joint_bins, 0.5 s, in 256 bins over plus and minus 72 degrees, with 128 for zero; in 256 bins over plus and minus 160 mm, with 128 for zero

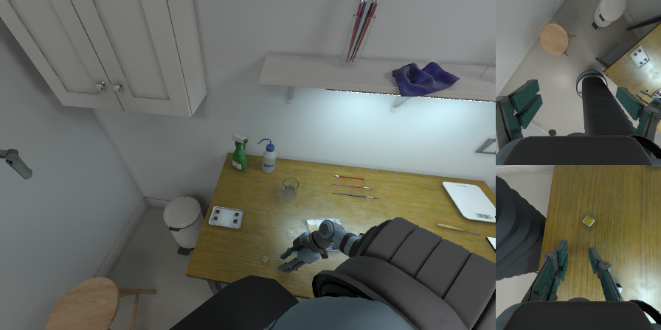R joints -17 34 70 79 -57 -83, 231 -323 38, 23 49 -84, 76 -63 -16, 37. L joints 104 0 3 0 -108 0, 553 212 534, 0 0 -100, 0 -100 0, 120. Torso joints 502. Camera 86 -47 834, 57 -41 -71, -58 -81 0

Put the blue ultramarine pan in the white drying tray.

136 129 142 90 108 166 72 128 128 128 128 128 128 255 128
